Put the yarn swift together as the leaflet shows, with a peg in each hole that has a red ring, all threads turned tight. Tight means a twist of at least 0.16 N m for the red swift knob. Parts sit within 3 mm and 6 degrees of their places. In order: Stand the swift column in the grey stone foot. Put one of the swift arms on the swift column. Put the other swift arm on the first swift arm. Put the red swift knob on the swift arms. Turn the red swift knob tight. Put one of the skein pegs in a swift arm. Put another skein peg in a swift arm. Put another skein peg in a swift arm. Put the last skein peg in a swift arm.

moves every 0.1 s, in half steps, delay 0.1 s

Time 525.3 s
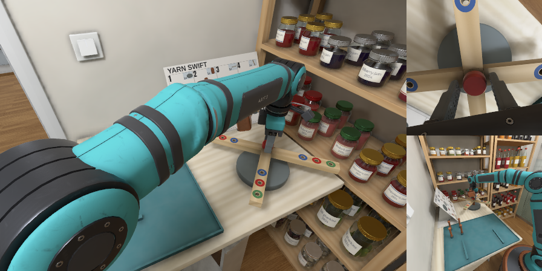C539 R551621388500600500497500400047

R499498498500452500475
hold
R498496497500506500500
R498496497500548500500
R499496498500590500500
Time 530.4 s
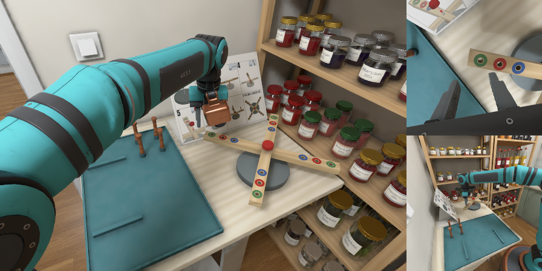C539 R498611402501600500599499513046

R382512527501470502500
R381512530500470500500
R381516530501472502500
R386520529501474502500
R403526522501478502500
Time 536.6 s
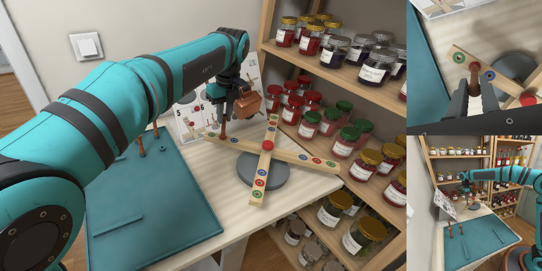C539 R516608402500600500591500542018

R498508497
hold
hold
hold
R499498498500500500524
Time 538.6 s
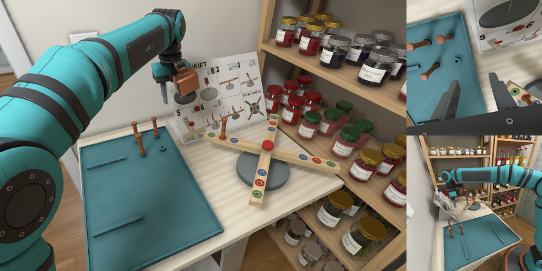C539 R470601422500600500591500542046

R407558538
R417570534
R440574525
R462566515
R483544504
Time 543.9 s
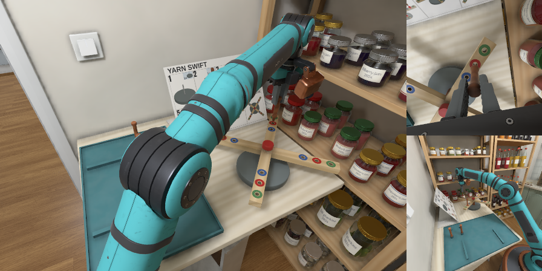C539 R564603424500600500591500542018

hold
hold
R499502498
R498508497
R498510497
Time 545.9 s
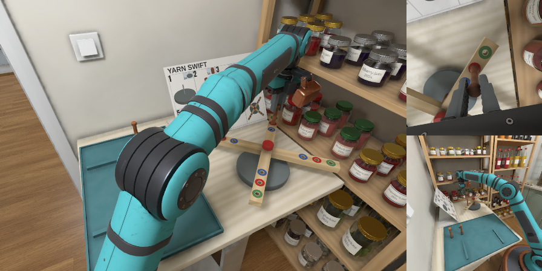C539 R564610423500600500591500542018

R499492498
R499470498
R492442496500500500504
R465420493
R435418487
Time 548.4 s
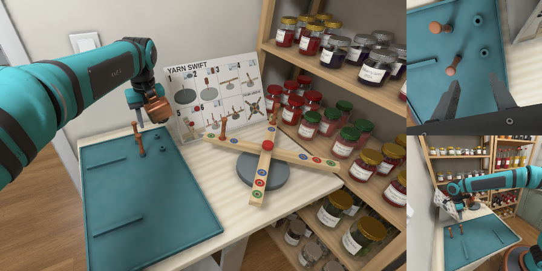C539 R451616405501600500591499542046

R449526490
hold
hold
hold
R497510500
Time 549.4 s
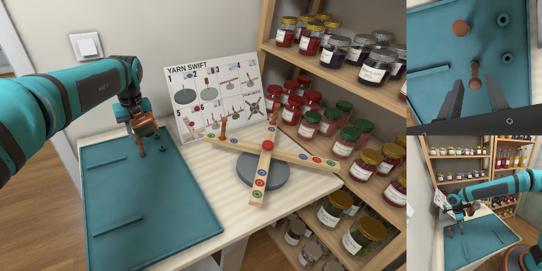C539 R444627404500600500591500542034

R498514497
R498508497
hold
hold
R499496498500500500466
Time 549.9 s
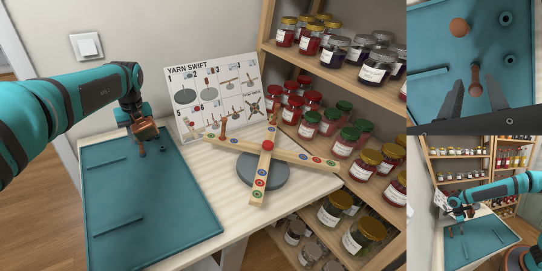C539 R444629404500600500591500542034

hold
hold
R499498498
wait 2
R499476498
R505456494
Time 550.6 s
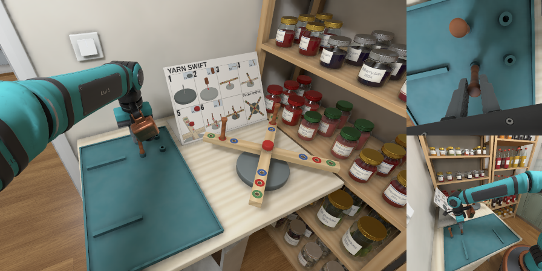C539 R444628404500600500591500542018

R534442479
R566446461
R592452447
R602458443
R605464441
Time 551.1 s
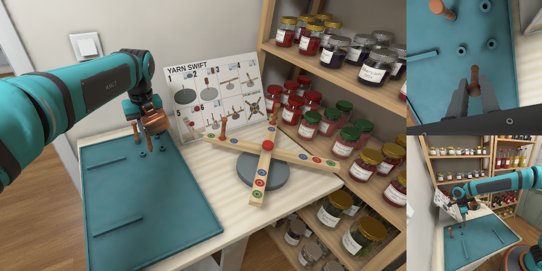C539 R459617396499600500591501542018

R607468440
R608470439
R607468437
R607470440
R607472440
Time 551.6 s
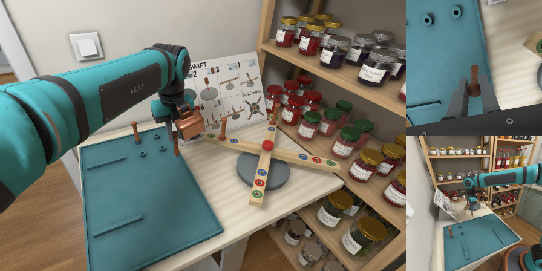C539 R483610383499600500591501542018

R608474439
R608474439
R608474439
R608476439
R610478437
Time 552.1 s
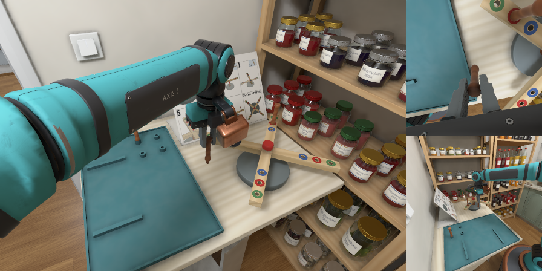C539 R510604368499600500591501542018

R610480437
R611482439
R607486440
R594494446
R577500456
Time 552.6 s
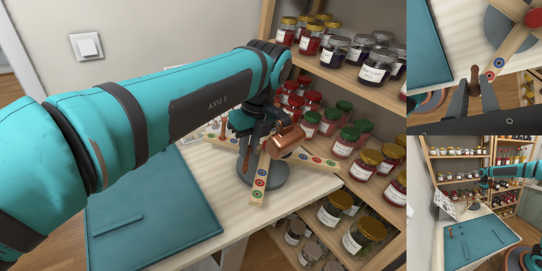C539 R532602356499600500591501542018

R546504472
hold
R504500495
hold
hold
R499502498
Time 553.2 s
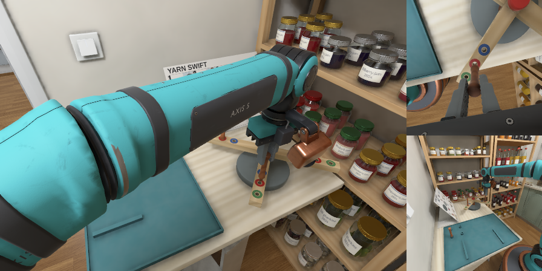C539 R538603353500600500591500542018

R497508500
R497510500
R499510498
R499508498
R499508498
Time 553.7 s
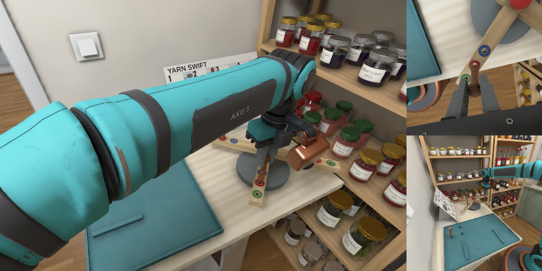C539 R538605353500600500591500542018

R499510498
R498512497
R498514497
R499514498
R499512498
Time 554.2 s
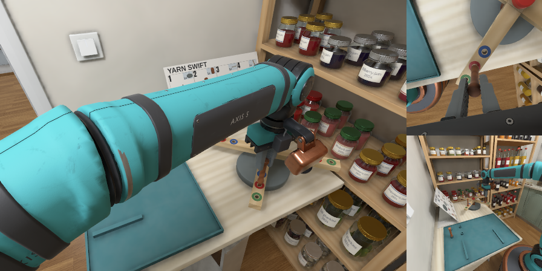C539 R538609353500600500591500542018

R499508498
hold
hold
hold
R499498498
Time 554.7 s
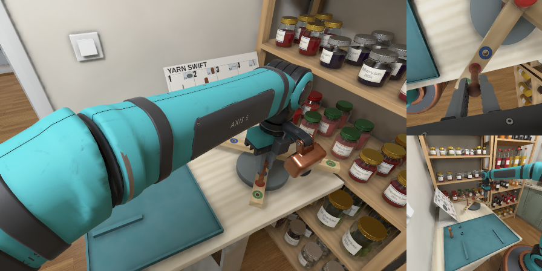C539 R538610353500600500591500542018

R499498498500500500524
hold
R498482497
R498456497
R480436509500500500504
R450434530
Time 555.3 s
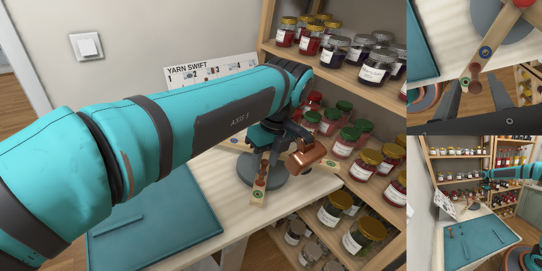C539 R538605353500600500591500542047

R418448553
R400468566
R390486570
R389498571
R387504572
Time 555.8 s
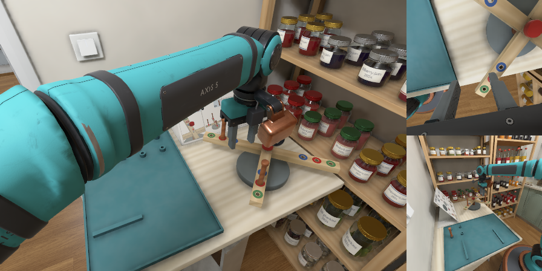C539 R519597366500600499591500542046

R388506574
R388510574
R388512574
R387514572
R387516572
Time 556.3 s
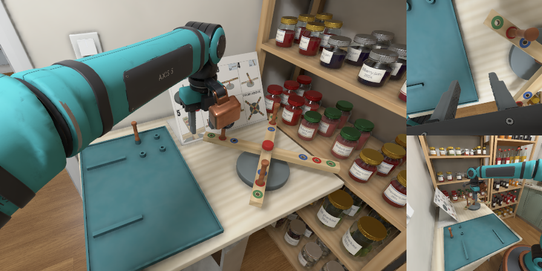C539 R494599383500600499591500542046

R387518572
R389520571
R390522573
R390524573
R390526573
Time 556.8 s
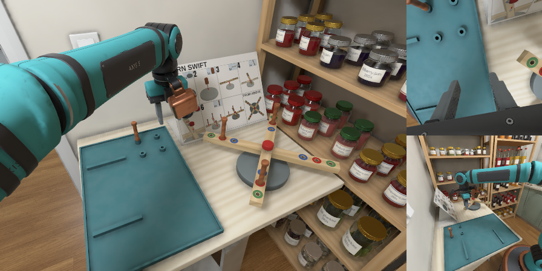C539 R469604400500600499591500542046

R391530571
R390534570
R392540569
R403546563
R422554550
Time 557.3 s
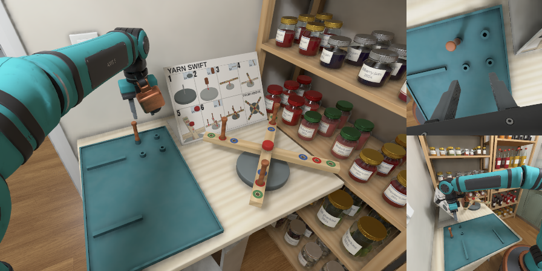C539 R444612416500600499591500542046

R450546533
R473528514
R491508504
hold
hold
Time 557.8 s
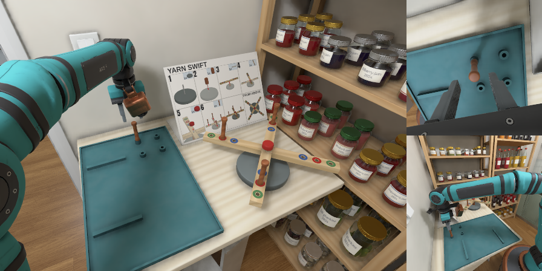C539 R436619422500600500591500542046

hold
R499510498
R499524498502500499488
R497536500
R497538500
R499532498
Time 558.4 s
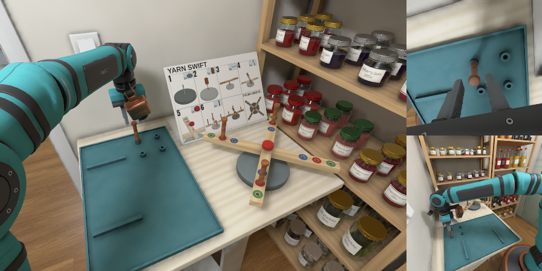C539 R436624422500600500591500542034

R499524498
R498512497
R498506497
hold
R499500498
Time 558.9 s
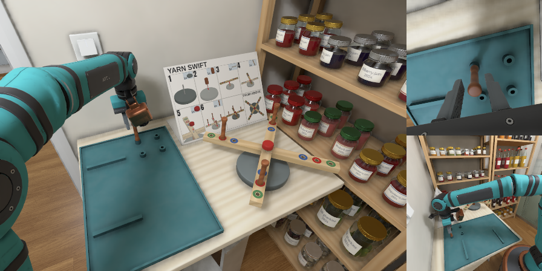C539 R436629422500600500591500542034

hold
R499498498500500500466
hold
hold
hold
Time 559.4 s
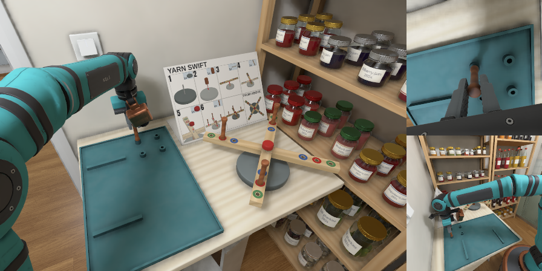C539 R436629422500600500591500542018

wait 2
R499476498
R504454495
R529434482
R559432466
R587438453
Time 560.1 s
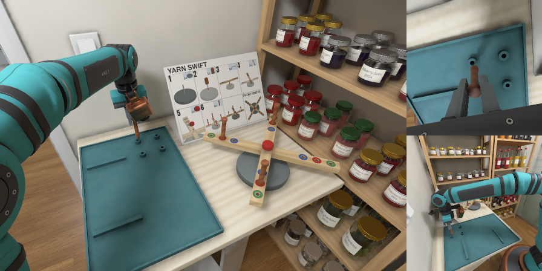C539 R441620420500600500591500542018

R598446448
R604454446
R606460445
R609462446
R610466447
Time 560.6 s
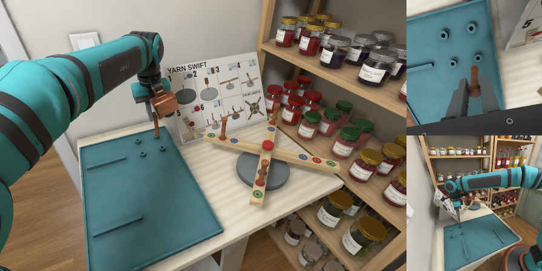C539 R464610408499600500591500542018

R610466447
R611468449
R612470451
R614472454
R614472454
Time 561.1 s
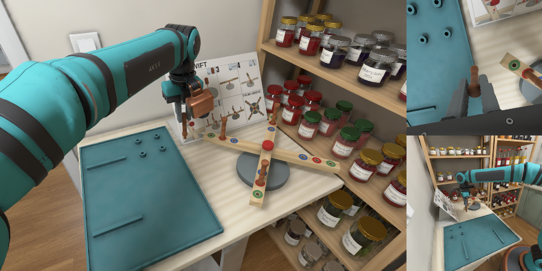C539 R490603397499600500591501542018

R617474457
R616476460
R617478462
R618478463
R620480465
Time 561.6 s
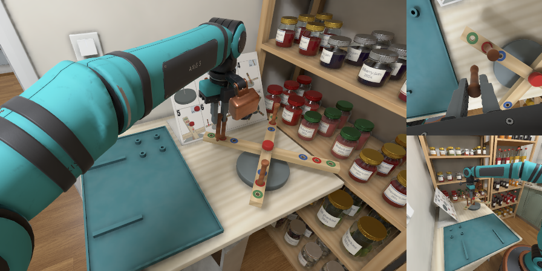C539 R516598388499600500591500542018

R619480468
R620482469
R623486473
R622488475
R623490477
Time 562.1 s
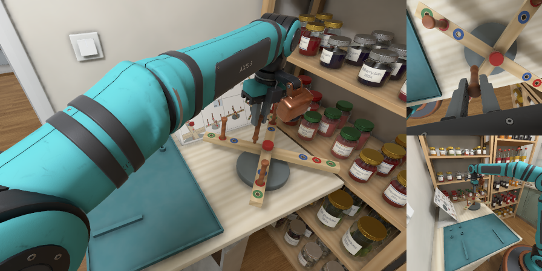C539 R544595382499600500591500542018

R622492478
R623496477
R623502480
R621510481
R615520483
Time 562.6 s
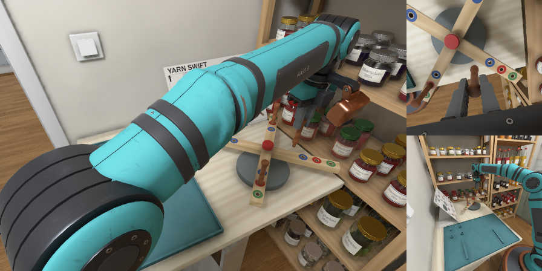C539 R572595378499600500591500542018

R595536485
R567544487
R534534493
hold
R500500497
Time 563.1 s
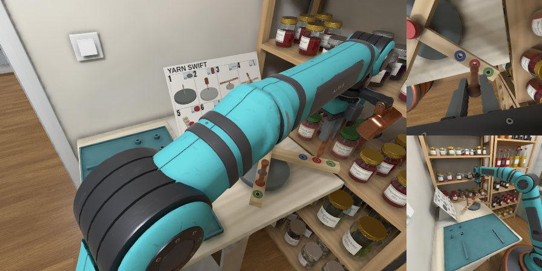C539 R587603376500600500591500542018

hold
hold
R497506500
R496512498
R496514498
R498510497
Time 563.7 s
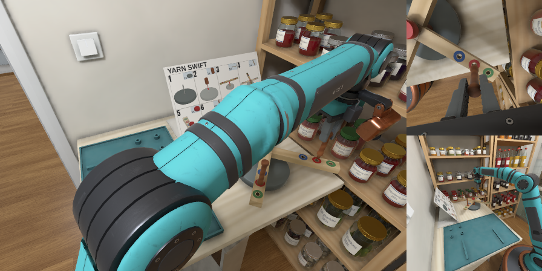C539 R587604376500600500591500542018

R498506497
R498508497
R498508497
R499512498
R499512498
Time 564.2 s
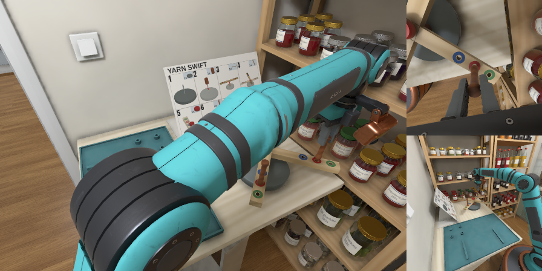C539 R587607376500600500591500542018

R499514498
R498510497
R498508497
hold
hold
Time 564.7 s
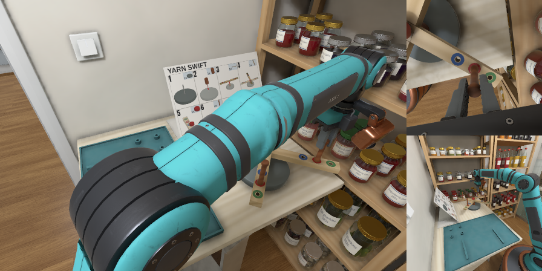C539 R587610376500600500591500542018

hold
R499498498500500500524
R499494498
R499474498
R495450496
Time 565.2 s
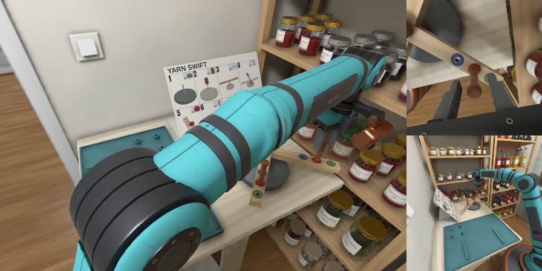C539 R587610376500600500591500542042

R482426485
R468416471
R449414455
R438420446
R430428439
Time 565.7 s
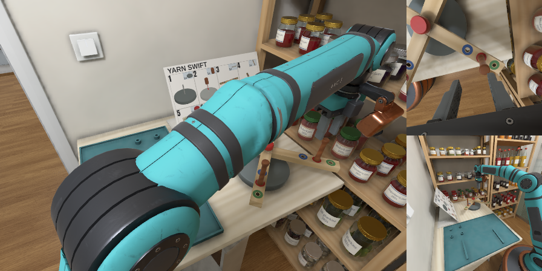C539 R581594371500600500591500542042

R429438437
R435452443
R448468454
R468484471
hold
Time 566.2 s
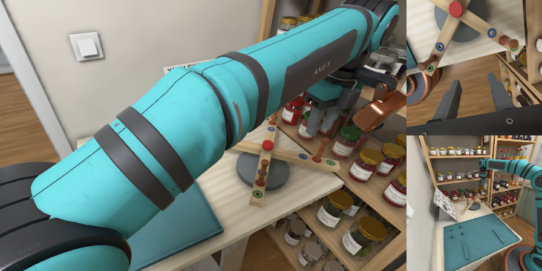C539 R567583359500600500591500542042

R495498496
hold
hold
R498496497
hold
R508502504500500500504
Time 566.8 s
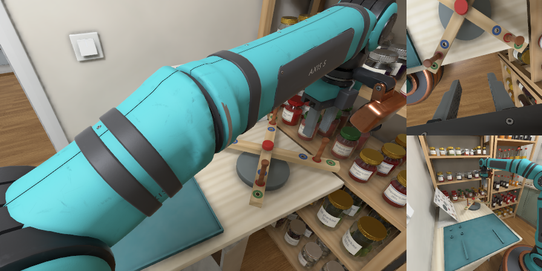C539 R566583358500600500591500542042

R523512518
R544528538
R561542552
R570550561
R573552561
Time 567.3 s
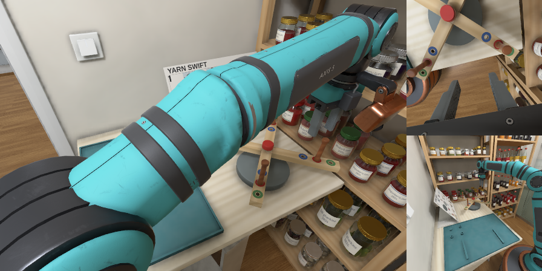C539 R576590367500600500591500542046

R566552556
R553550544
R534538527
hold
R504502502
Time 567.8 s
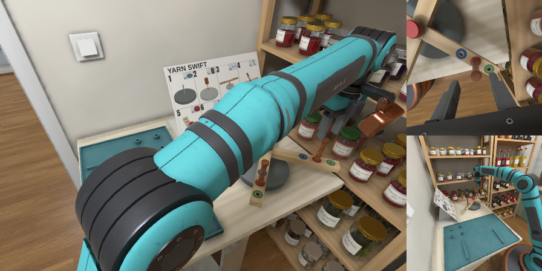C539 R587600376500600500591501542046

hold
hold
hold
R498510497
R498524497500500500488
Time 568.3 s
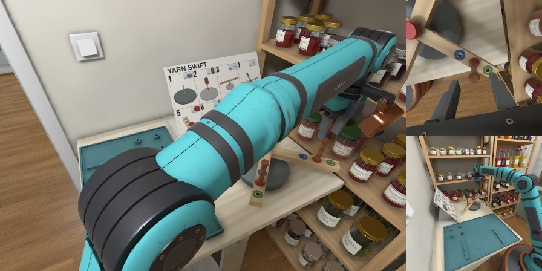C539 R587601376500600500591500542046

R499534498
R499536498
R499530498
R498524497
R498514497
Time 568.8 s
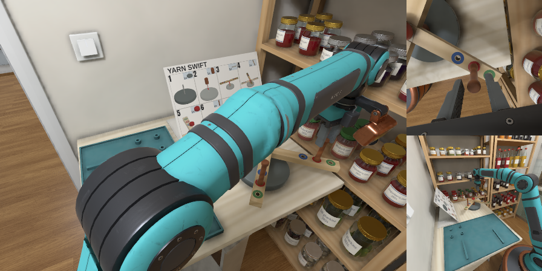C539 R587609376500600500591500542034

R499508498
hold
hold
R498496497500500500466
hold
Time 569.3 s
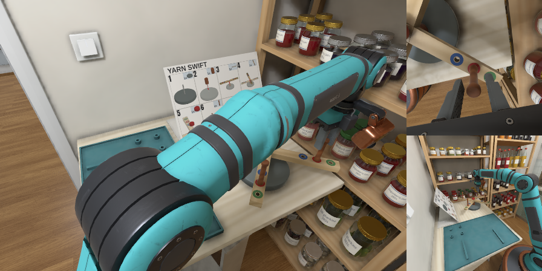C539 R587610377500600500591500542027

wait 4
R498496497
R497496495
R497496492
R497496492
hold
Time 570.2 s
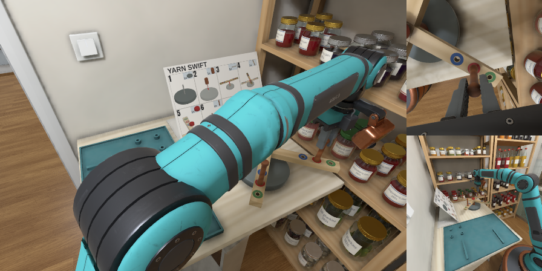C539 R587610376500600500591500542018

hold
hold
R498496497502500499532
hold
hold
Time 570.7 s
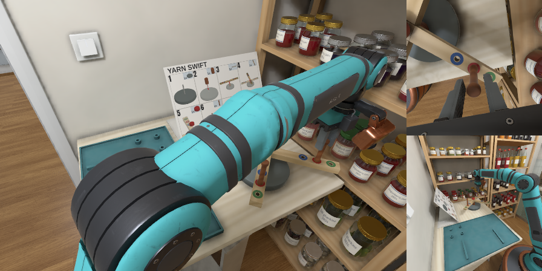C539 R587610375500600500591500542050

hold
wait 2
R497474500
R495450496
R482426485
R468416471
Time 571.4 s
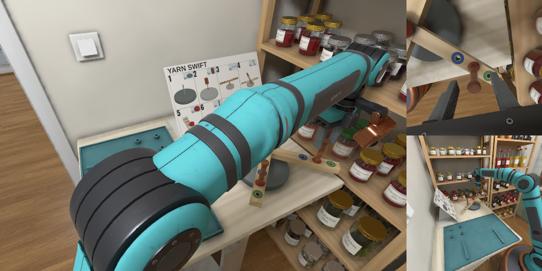C539 R587605375500600500591500542050

R450414457
R438420446
R430428439
R429436437
R436452444
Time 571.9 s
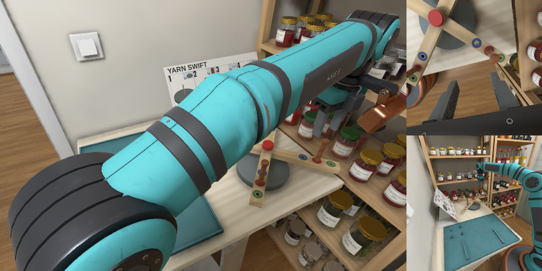C539 R575588365500600501591499542050

R446468455
R468484471
R484492484
R497498495
hold
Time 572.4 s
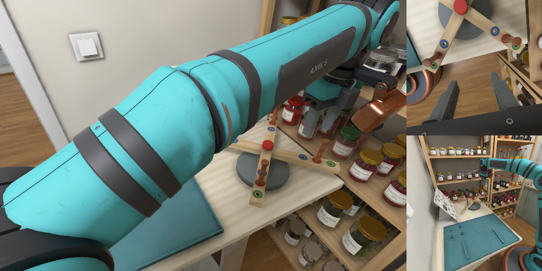C539 R566583358500600500591500542050

hold
hold
hold
hold
hold
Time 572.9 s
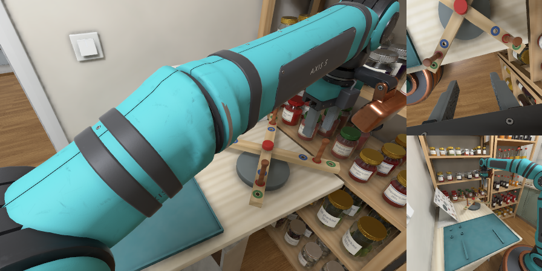C539 R566583358500600500591500542050

hold
hold
hold
hold
hold
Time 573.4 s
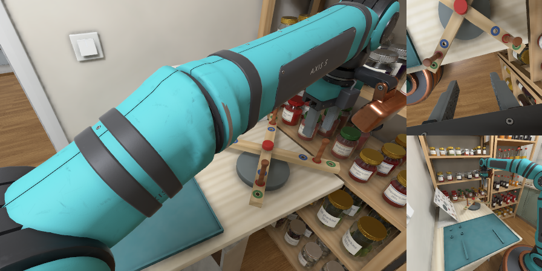C539 R566583358500600500591500542050

done
